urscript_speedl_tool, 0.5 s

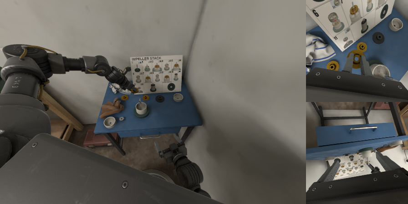R 73 588 210, -34 47 82, -92 0 -38, 110. L -138 520 565, 40 84 37, 68 0 -73, 21. Base. Head 18 50. Camera 1457, 0 77 64, 100 0 0

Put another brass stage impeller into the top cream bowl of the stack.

speedl(in_tool([0.000, 0.000, 0.000, 0.00, 0.00, 0.00]), a=5) # right
rq_move(0) # right
speedl(in_tool([0.012, 0.105, -0.092, 0.24, 0.00, -0.40]), a=5) # left
rq_move(220) # left
set_base([0.000, 0.000, 0.000])
set_head([0.00, 0.00])
